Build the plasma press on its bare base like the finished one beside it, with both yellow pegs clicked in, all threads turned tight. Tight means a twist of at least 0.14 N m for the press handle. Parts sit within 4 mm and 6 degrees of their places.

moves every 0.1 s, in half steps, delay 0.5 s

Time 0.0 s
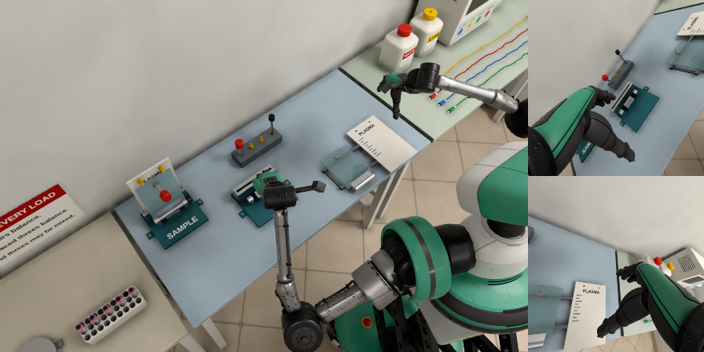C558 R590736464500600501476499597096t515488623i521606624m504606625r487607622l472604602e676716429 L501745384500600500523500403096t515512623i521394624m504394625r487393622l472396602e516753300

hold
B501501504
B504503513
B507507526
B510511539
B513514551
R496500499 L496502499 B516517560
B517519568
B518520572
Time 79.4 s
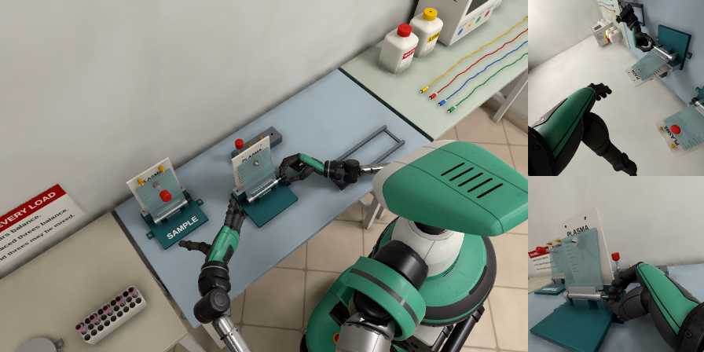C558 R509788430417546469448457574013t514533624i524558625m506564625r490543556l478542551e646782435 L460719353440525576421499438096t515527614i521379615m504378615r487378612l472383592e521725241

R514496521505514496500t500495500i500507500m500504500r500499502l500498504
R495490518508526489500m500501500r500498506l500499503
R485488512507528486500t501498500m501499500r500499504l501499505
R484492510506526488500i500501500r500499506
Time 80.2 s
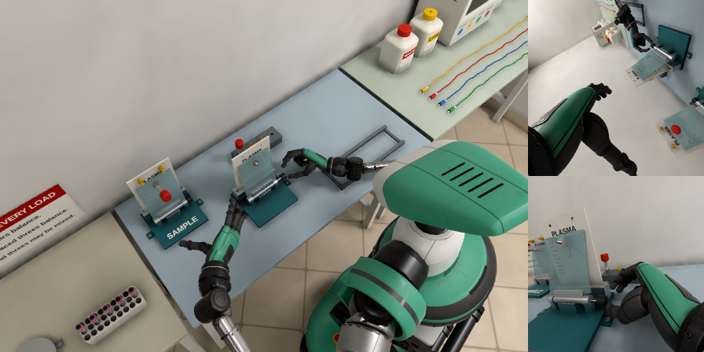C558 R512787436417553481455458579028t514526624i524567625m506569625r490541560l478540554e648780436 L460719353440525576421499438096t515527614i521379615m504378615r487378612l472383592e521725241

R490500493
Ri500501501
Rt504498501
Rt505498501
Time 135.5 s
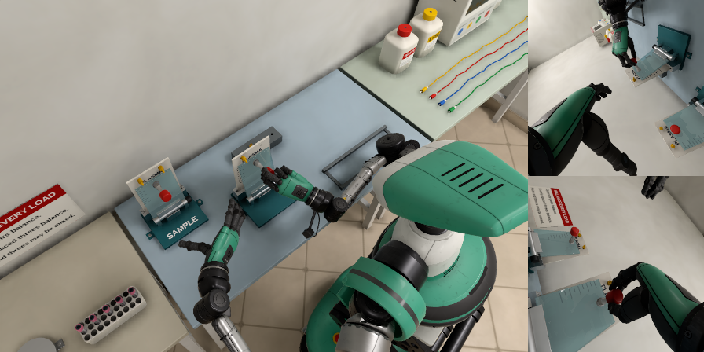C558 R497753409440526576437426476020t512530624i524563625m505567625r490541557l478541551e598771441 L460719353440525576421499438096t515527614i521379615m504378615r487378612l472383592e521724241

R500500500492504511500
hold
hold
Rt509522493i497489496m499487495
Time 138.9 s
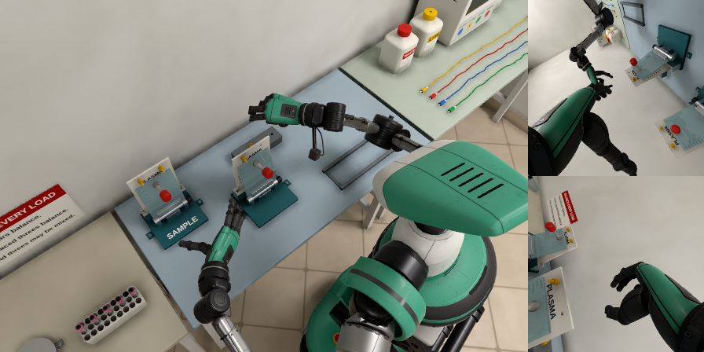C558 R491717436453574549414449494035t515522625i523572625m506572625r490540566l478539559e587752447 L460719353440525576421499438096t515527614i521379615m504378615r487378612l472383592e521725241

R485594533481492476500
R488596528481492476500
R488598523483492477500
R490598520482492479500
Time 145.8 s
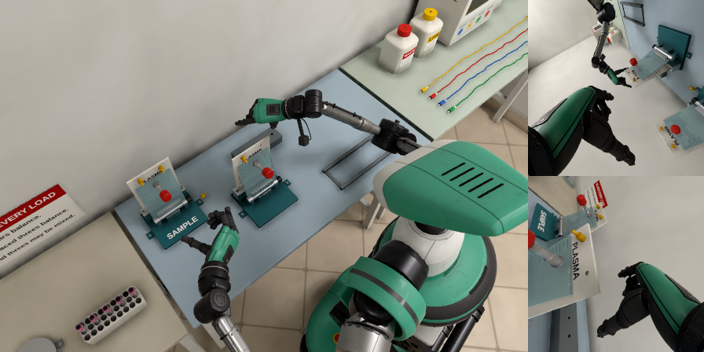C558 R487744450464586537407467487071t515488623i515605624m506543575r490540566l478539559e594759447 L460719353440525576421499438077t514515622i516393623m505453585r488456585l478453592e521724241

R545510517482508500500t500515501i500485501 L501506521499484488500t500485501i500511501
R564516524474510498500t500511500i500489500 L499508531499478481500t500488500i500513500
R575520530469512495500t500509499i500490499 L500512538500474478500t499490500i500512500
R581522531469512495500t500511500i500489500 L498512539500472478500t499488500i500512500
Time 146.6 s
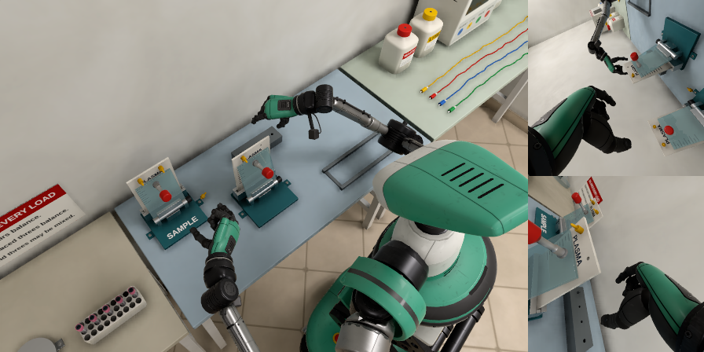C558 R497747454467591526406467497045t515506625i515587626m506543575r490540566l478539559e600762449 L460721358434532568431507428045t516494625i515410625m506457574r490460566l479461559e520723241

R583522532469512495500t500503500i500496500 L495516540500472478500t501494499i501508499m500500499r500500499l500500499
R581524531468512497500i500499500 L491516538500472478500t500498500i500503500m499500500r500501500l500499500
R581524531468512497500t501506499i501493499m500500499r500500499 L488516536502470479500t500496499i500504499m499500500
R582524534467512494500t500501500i500499500m500501500r499500500 L487518534502470479500t499500500i499499500m500500501r500500501l500500501
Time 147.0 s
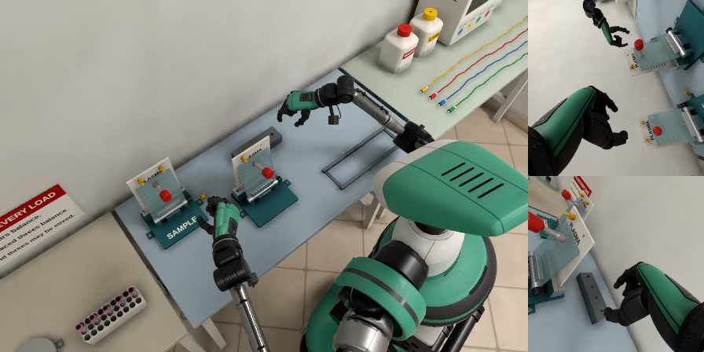C558 R515752459471595506405470513024t515519625i515572625m506543574r490540566l478539559e614767450 L458725366428544553449517416023t515480625i515426625m506457574r490460566l479461559e515717244

R582522534467512494500t501507498i501492498m500500499r500500499l501500499 L489518535500470478500t500496499i500503499
R583524532468512497500t500499500i499502500m500500501r500500501l501500500 L489518535500470478500t501488498i501511498m500500498r500499498l501500498
R581524531469512495500e542514477 L490522536500472478500t502481495i503518495m500500497r500500497
R577522529469512495500l500500501 L490522536500472478500t500504501i499496501m500500501r500500501l501500500
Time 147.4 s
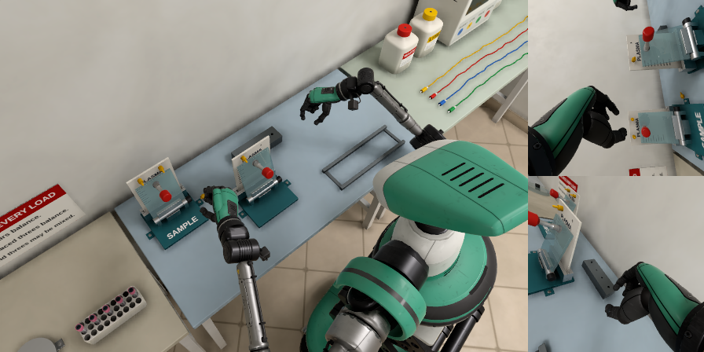C558 R533757465473595485407477528017t515524625i515569625m506543574r490540566l478539559e629771449 L457729374427557538470524408016t515476624i516432625m506457574r490460566l479461559e505721252

R569520527472510497500 L489522535500472478500r500500502l500500501
R554518522479508496500 L489524535500472478500t499512503
R536512512486506497500 L490526533500472478500l500500501
R517506507492502498500 L488526532500472478500
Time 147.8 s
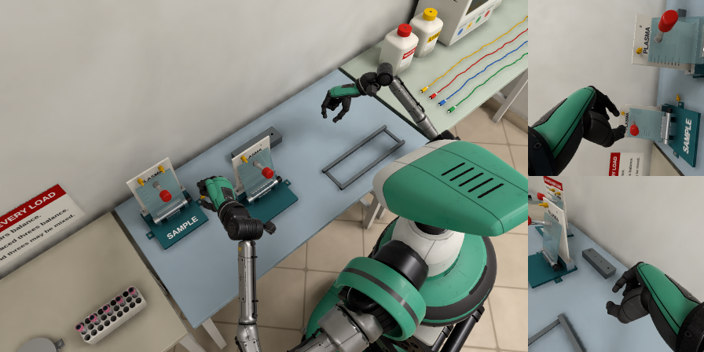C558 R551762471473590466410488541011t516528624i516565625m506543574r490540566l479539559e642773444 L454734381431569523496528404004t516467623i516440624m506457573r490460565l479461559e493736267

L487526529499472479500
R500498500 L487526529499472479500
L487528529500472478500
L487528529502472479500
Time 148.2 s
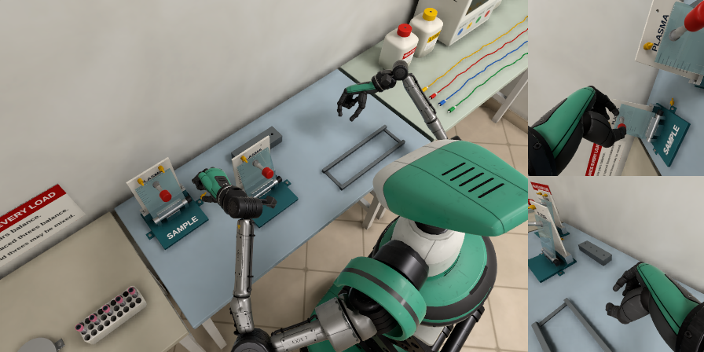C558 R564766476472583452413498549014t515526624i515567625m506543575r490540567l479539560e648775440 L452739388441580510521526406014t515474624i515433625m506457575r490460566l479461559e486744283

L488528528502474479500
L488528528500474478500
L486530527500472478500
L486532527499472479500
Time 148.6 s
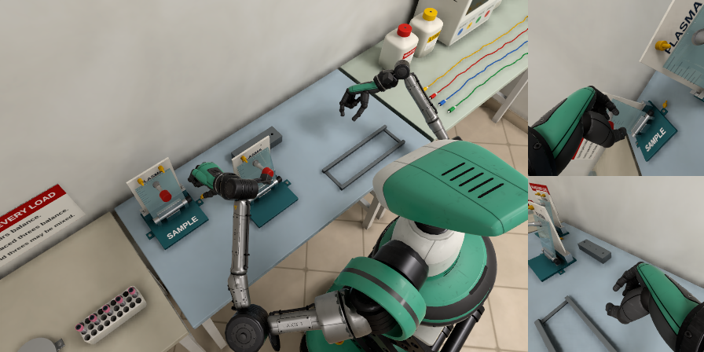C558 R566766476472582450413500549014t515526624i515568625m506543575r490540567l479539560e649775440 L450746395455589498544521413015t515475625i515433625m506457575r490460566l479461560e484747297

L485530524499472479500
L485530524500472478500
L485536524502474479500
L483546527501476480500
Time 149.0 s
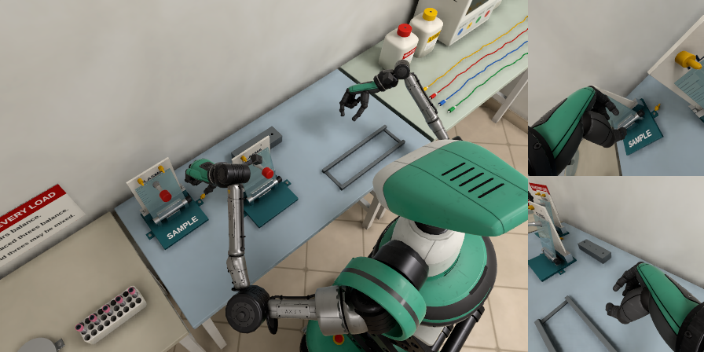C558 R566766476472582450413500549014t515526624i515568625m506543575r490540567l479539560e649775440 L448752400470595492562513422015t515475625i515433625m506457575r490460566l479461560e484748310

L481556533501480485500
L478568538
L479572536501496498500
L482560527
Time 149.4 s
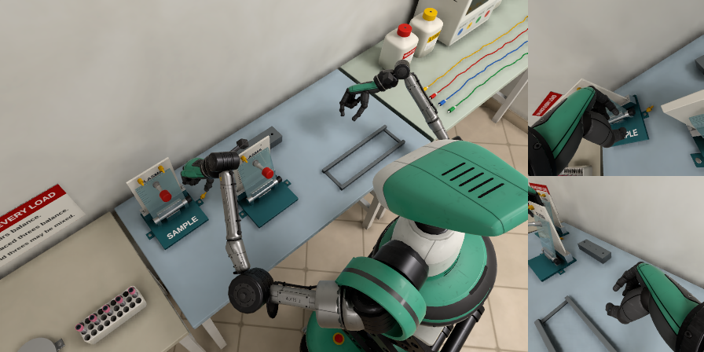C558 R565766476472582450413500549014t515526624i515568625m506543575r490540567l479539560e649775440 L446759405489599487578500438015t515475625i515433625m506457575r490460566l479461560e485748321

L488542519
L495520509
hold
hold
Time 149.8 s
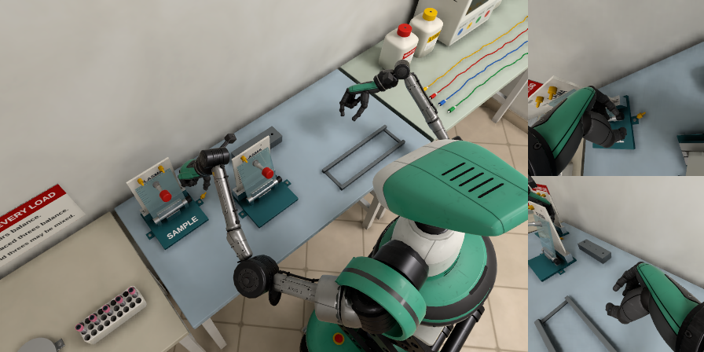C558 R565766476472582450413500549014t515526624i515568625m506543575r490540567l479539560e649775440 L441773413503599487586491449015t515475625i515433625m506457575r490460566l479461560e488749330

hold
L500512500501504503500e497502492
L502526501503506504500e497510485
L503536499504506502500
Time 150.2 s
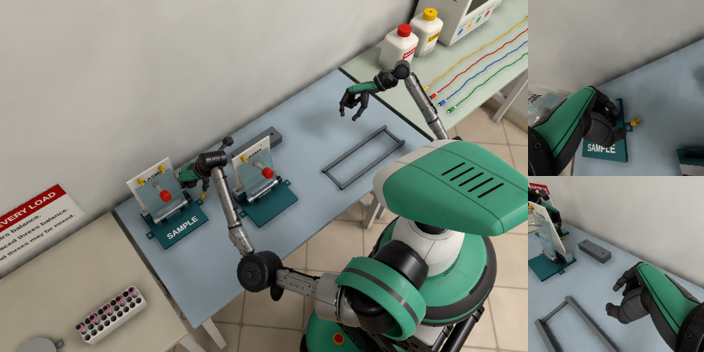C558 R565766476472582450413500549014t515526624i515568625m506543575r490540567l479539560e649775440 L439781417503599487586491450015t515475625i515433625m506457575r490460566l479461560e491751334

L503538499504504502500
L500538500504504502500
L500538500
L500532500
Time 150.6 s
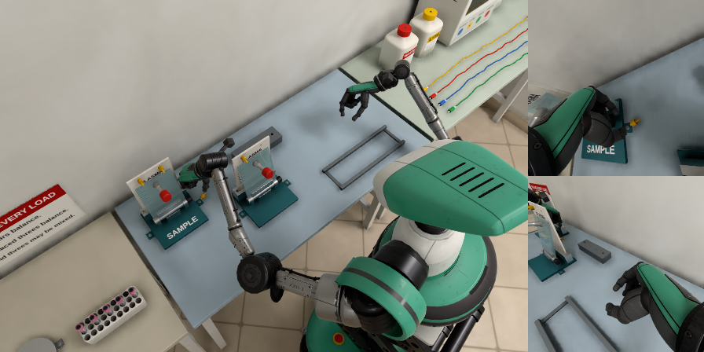C558 R566766476472582450413500549014t515526624i515568625m506543575r490540567l479539560e649775440 L439783417501599487585492448015t515475625i515433625m506457575r490460566l479461560e490751333

L502524501
L500518500
L500512500
L501506498
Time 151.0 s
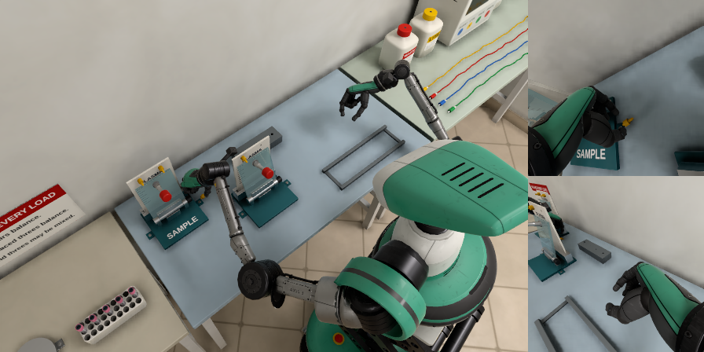C558 R565766476472582450413500549014t515526624i515568625m506543575r490540567l479539560e649775440 L440790417500599490584495445015t515475625i515433625m506457575r490460566l479461560e491755330

hold
hold
L500500500
Lt500495500i500502501
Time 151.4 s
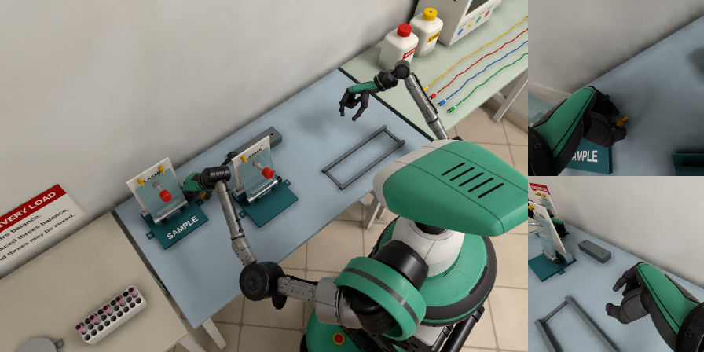C558 R565766476472582450413500549014t515526624i515568625m506543575r490540567l479539560e649775440 L440796417500599490583495445015t515475625i515433625m506457575r490460566l479461560e492757329

Lt500493500i500504501
Lt500493500i500505500
Lt500494500i501508500
Lt500495500i501507500
Lt500495500i501507500
Lt500499499i501504499
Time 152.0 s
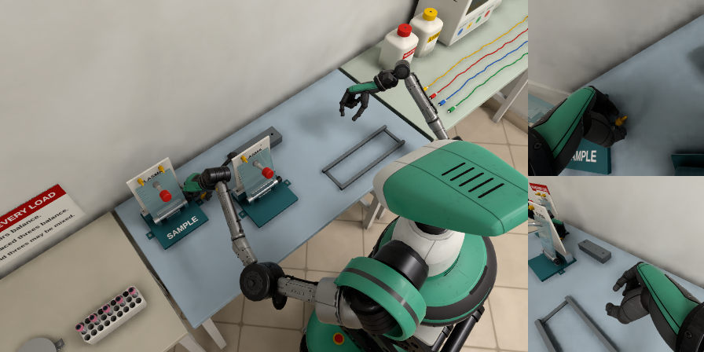C558 R566766476472582450413500549014t515526624i515568625m506543575r490540567l479539560e649775440 L440797417500599490583495445014t515474625i515433625m506457575r490460566l479461560e492758329

Lt500495498i501508497m500500499r500500499l500500499
Lt501490497i502511496m500500497r500500497l500500497
Lt501486496i502512496l501500497
Lm500500497r500500497
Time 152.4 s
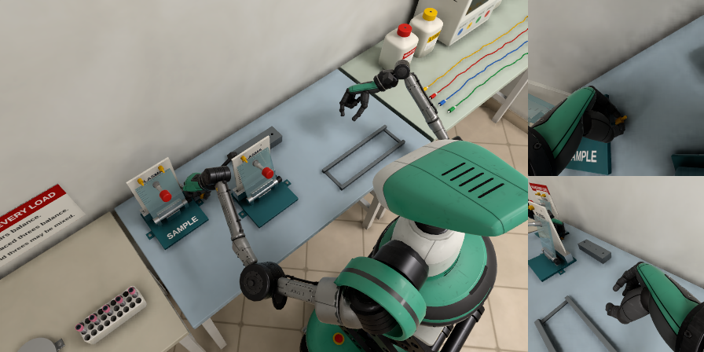C558 R566766476472582450413500549014t515526624i515568625m506543575r490540567l479539560e649775440 L440797417499599490583495445002t515466625i516439626m506457575r490460566l479461560e492758329

L500496500m500500497r500500497l501499498
L500490500t501488496m500500497l500500498
L500484500m500500497r500500497l500500498
L500480500t502489496m500500497r500500497l500500498
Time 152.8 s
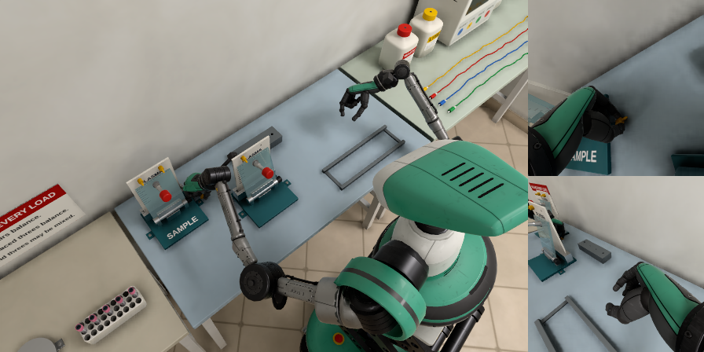C558 R565766476472582450413500549014t515526624i515568625m506543575r490540567l479539560e649775440 L440797417500599490583495445001t515466625i516442626m506457573r490460565l478461559e492758329

L500486500
Lm500500497r500499497l500499498
hold
Lm500500497l500499498
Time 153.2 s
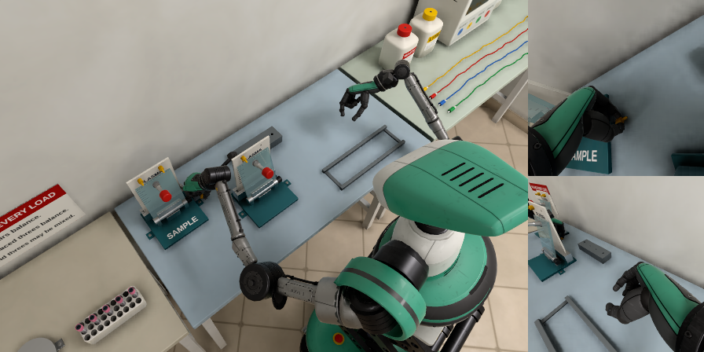C558 R565766476472582450413500549014t515526624i515568625m506543575r490540567l479539560e649775440 L440796417500599490583495445000t515464624i516442626m506456569r490460561l479460555e492757329

L500496500
L501486498m500499498r500499499l500499499
L501472498
L501454498
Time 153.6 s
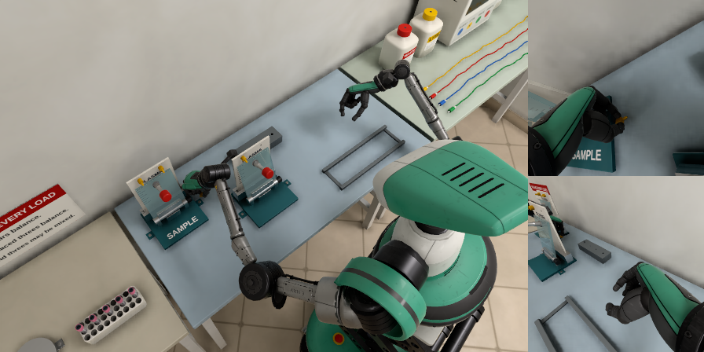C558 R566766476472582450413500549014t515526624i515568625m506543575r490540567l479539560e649775440 L440793417500599490583495445000t515464624i517442626m506456566r490459558l478459553e491757330

L504442497r499498499
L506438492
L509438487
L518438473
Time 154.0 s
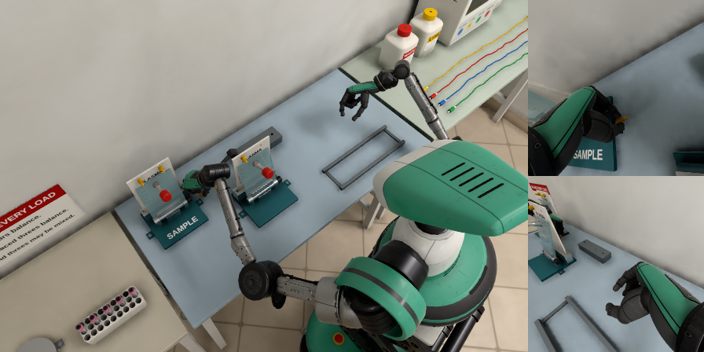C558 R565766476472582450413500549014t515526624i515568625m506543575r490540567l479539560e649775440 L440792417500599490583495445001t515464624i517442626m506456563r490459556l478458551e491756330

L530438459e485488465
L540454440
L551476423
L557498417498500499500t503488497
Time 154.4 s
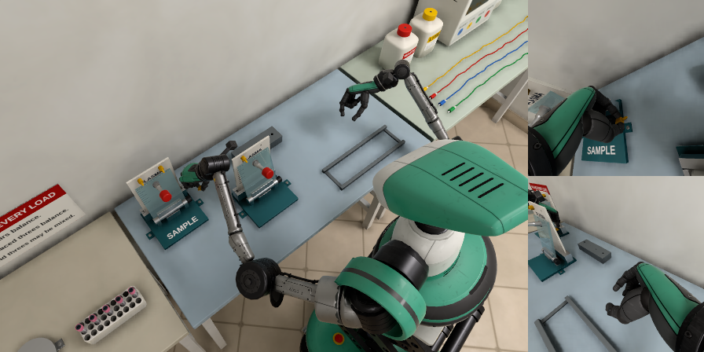C558 R565766476472582450413500549014t515526624i515568625m506543575r490540567l479539560e649775440 L441779416499599490583495445001t515464624i517442626m506455563r490457556l478458551e490753330

L560512419
L563524422498498499500
L567532427500498500500
L574538437500498500500e515514424
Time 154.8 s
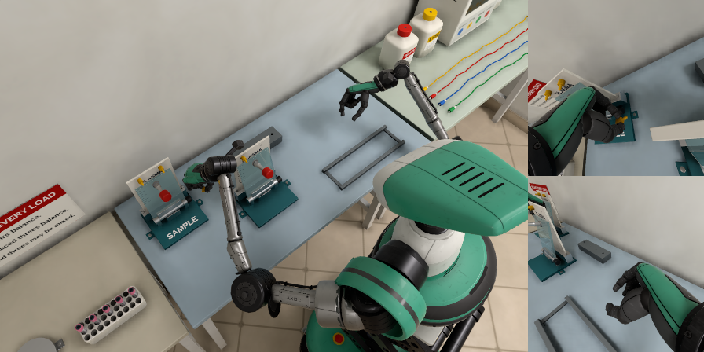C558 R566766476472582450413500549014t515526624i515568625m506543575r490540567l479539560e649775440 L448768406499600490583496445001t515464624i517442626m506455563r490457556l478458551e487751322

L580540450
L586542473498498499500
L592542496500498500500
L593536521500498500500
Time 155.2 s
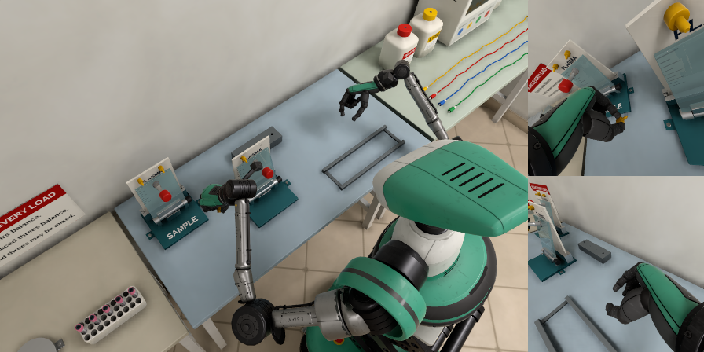C558 R565766476472582450413500549014t515526624i515568625m506543575r490540567l479539560e649775440 L461771388498600490584496446001t516464625i517442626m506455563r490457556l478458551e487757304

L589526542500498500500
R500500500 L584520555
L581516560500498500500
L579510564e512514594
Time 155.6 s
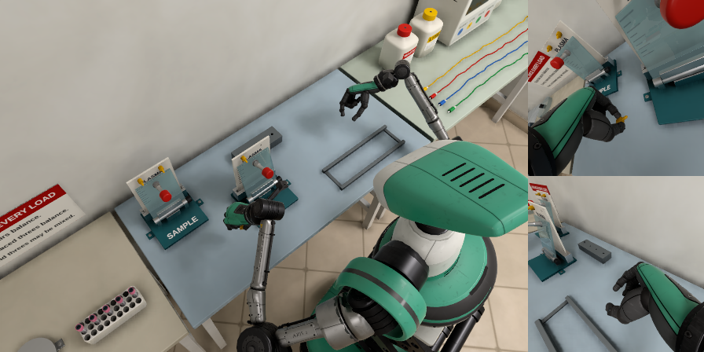C558 R566766476472582450413500549014t515526624i515568625m506543575r490540567l479539560e649775440 L476778379498600491584497447001t516464625i517442626m506455563r490457556l478458551e491761291

L579508568502498501500e494478594
L575506568501498503500e485448594
L572504569e494442594
L568504574502498501500e514456595
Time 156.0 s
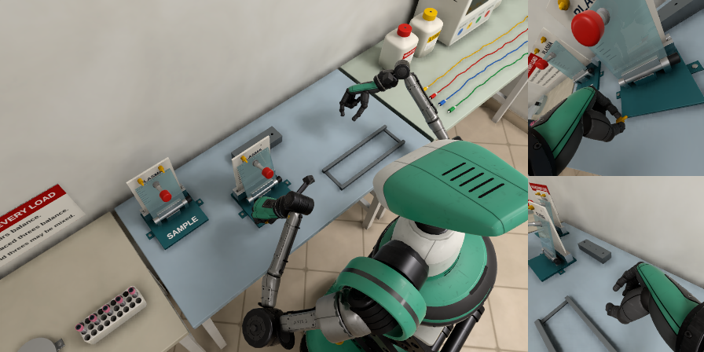C558 R565766476472582450413500549014t515526624i515568625m506543575r490540567l479539560e649775440 L498785389497600491585498448001t516464625i517442626m506455563r490457556l478458551e494768303

L562504580e528470594
L549504589e531460588
L532506594e526444579
L513510583503498499500e521440563
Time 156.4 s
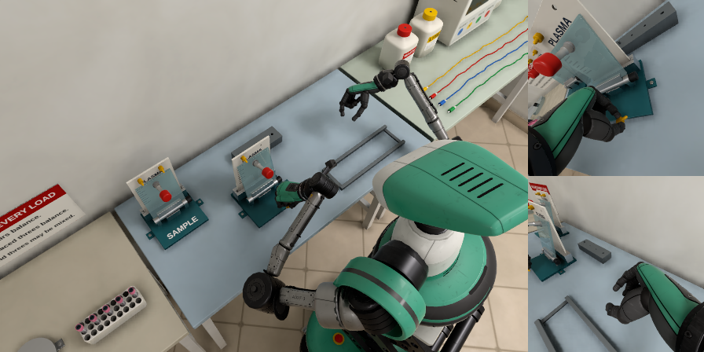C558 R565766476472582450413500549014t515526624i515568625m506543575r490540567l479539560e649776440 L515787403496600491586499449001t516464625i517442626m506455563r490457556l478458551e493765323

L501516568e520462544
L491520547
L489522526
L493514510
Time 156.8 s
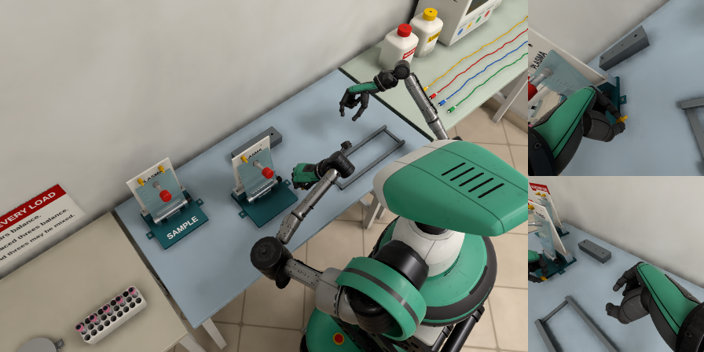C558 R565766476472582450413500549014t515526624i515568625m506543575r490540567l479539560e649776440 L527788422495600491587500450001t516464625i517442626m506455563r490457556l478458551e498756344

hold
hold
hold
L500508500
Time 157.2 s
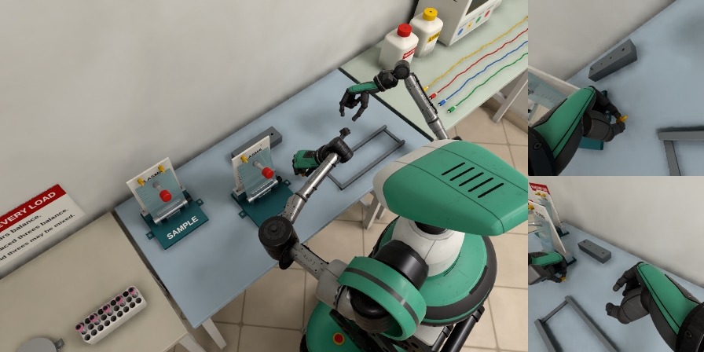C558 R565766476472582450413500549014t515526624i515568625m506543575r490540567l479539560e649776440 L527792435495600492587500451001t516464625i517442626m506455563r490457556l478458551e503747354

L500516500
L500514500
L500508500
L500504500
hold
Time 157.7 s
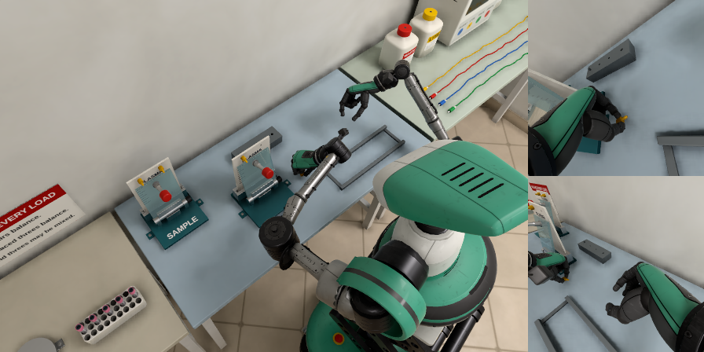C558 R565766476472582450413500549014t515526624i515568625m506543575r490540567l479539560e649776440 L527793436496600492587500451001t516464625i517442626m506455563r490457556l478458551e503748355

hold
R480506483 Lt500494498i500506498
R456512463 Lt500501500i500501500
R435516448 L498500499i500499500
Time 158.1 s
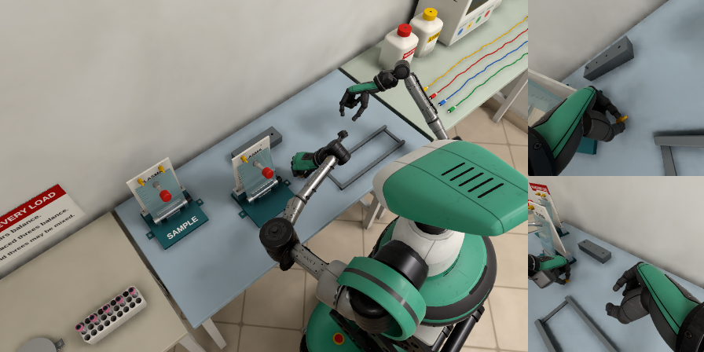C558 R565766476472582450413500549014t515526624i515568625m506543575r490540567l479539560e649776440 L527796436496600492587500451001t516464625i517442626m506455563r490457556l478458551e504749354

R424520438 L498498499t500501500i500498500
R421526432 L498488499t500502500i500498500
R422532432 L500474496t500503500i500497500
R426538434 L502462474t500505500i500496500m500501504r500502504l501502502
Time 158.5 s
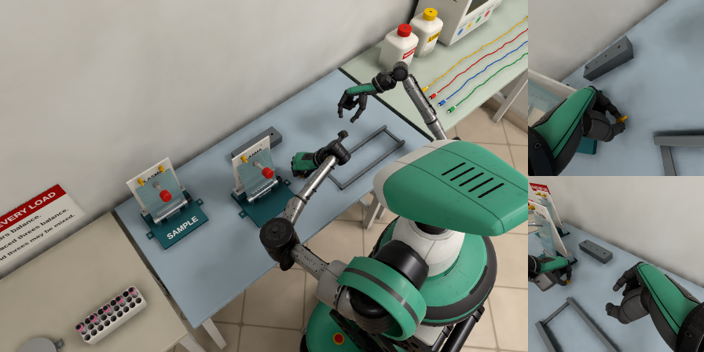C558 R562767474472582450413500549014t515526624i515568625m506543575r490540567l479539560e648776440 L527796436496600492587500451001t516465625i516441626m506455563r490457556l478458551e504749354

R430546434 L502456449i499497499l500501503e468470474
R438556436e473530470 L494456425t499502499m500502505r500502507l501502506e450446458
R451558443500498500500e479530467 L481460407m500500506l500500504e440428442
R466552457 L469464400t499500500r500500504l500500502e438422425
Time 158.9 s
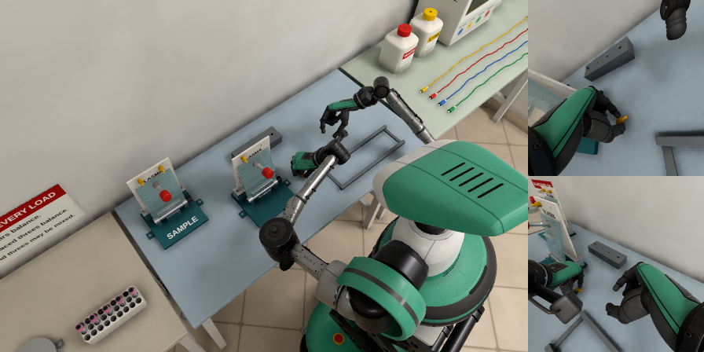C558 R546772460472582450413500549014t515526624i515568625m506543575r490540567l479539560e643779438 L526795436496600492587500451005t516467625i516439626m506455563r490457556l478458551e504749354

R478538473 L461464403m500499504r500500502l500500502e447414416
R490522486 L455466404r500500502e456428407
L452468407m500500502r500500502e462456395
R500500500 L446470409m500500502l501500501e472478389
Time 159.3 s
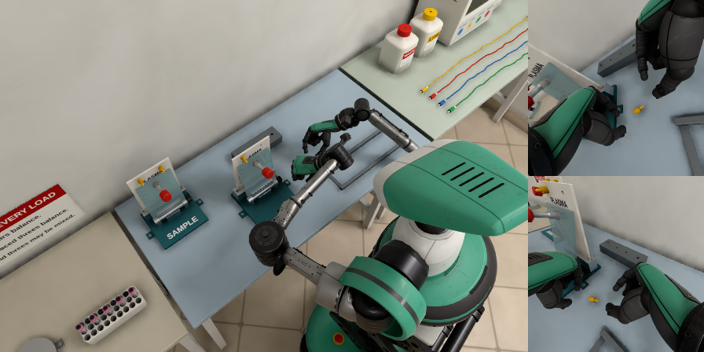C558 R532783447473582450413500548014t515526624i515568625m506543575r490540567l479539560e637784434 L525786423495600493587501451009t516471624i515436625m506457568r490459562l478460556e497742349

L441470410e482486380
L441472410e491490374
L440472412l500501501e504492371
L437474413
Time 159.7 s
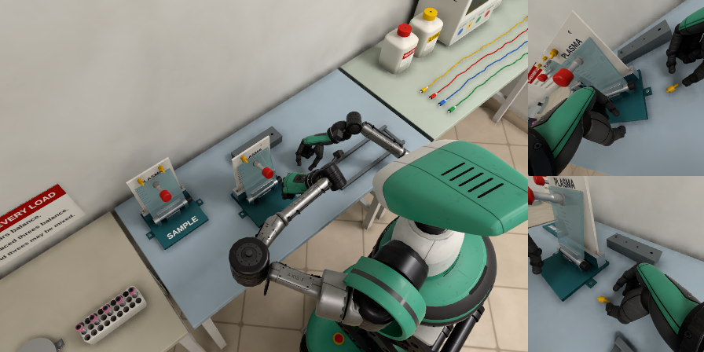C558 R528790442473582449412501548014t515526624i515568625m506543575r490540567l479539560e635788430 L516779402495600493587501451010t515471625i515435625m507456573r490459565l478460558e485726331

L436474415
L435474417
L433474416
L433474416
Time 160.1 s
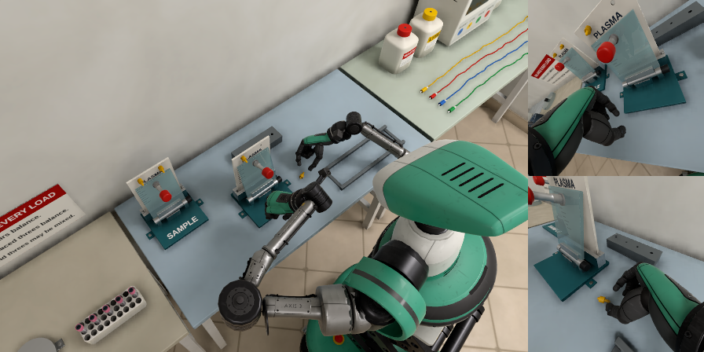C558 R527790442473582450412500548014t515526624i515568625m506543575r490540567l479539560e635788429 L504772383496600493587500451010t515471625i515435625m507457574r490459566l479460559e481723305

L431476416
L430476418
L432476419
L432476419500500500500
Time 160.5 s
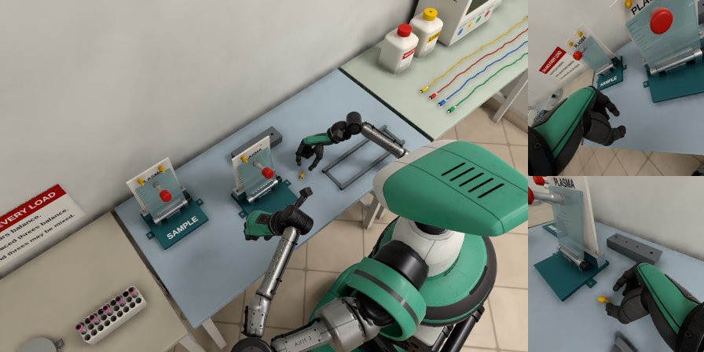C558 R527790442473582450412500548014t515526624i515568625m506543575r490540567l479539560e635788429 L489767365495600493587500450010t515471625i515435625m507457574r490459566l478461560e487723276

L429476420
L429476420e544514467
L431478421
L434478423
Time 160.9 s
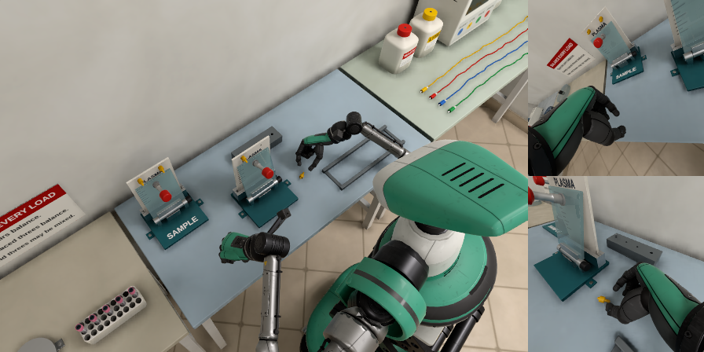C558 R528790442473582450412500548014t515526624i515568625m506543575r490540567l479539560e635788429 L474761347495600492587500451010t515471625i515435625m507457574r490459566l478461560e502725255

L439478427
L451482443500500500500
L468488458
L484494478
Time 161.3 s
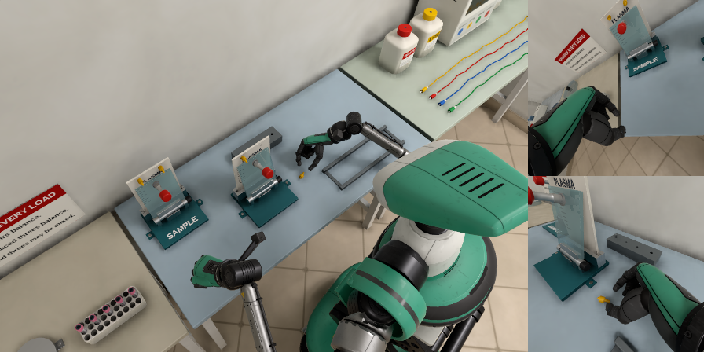C558 R528790442473582450412500548014t515526624i515568625m506543575r490540567l479539560e635788429 L458756329495600493587500451010t515471625i515435625m507457574r490459566l478461560e514728245

hold
L500498500
hold
R499502497
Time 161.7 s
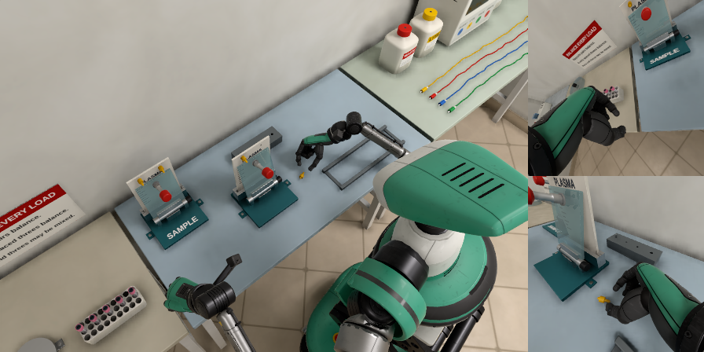C558 R528790442473582450412500548014t515526624i515568625m506543575r490540567l479539560e635788429 L446752315496600493587500451010t515471625i515435625m507457574r490459566l478461560e519728242

R496512487
R491522477499498502500
R491524477
R493520483
R495516488
R497512492
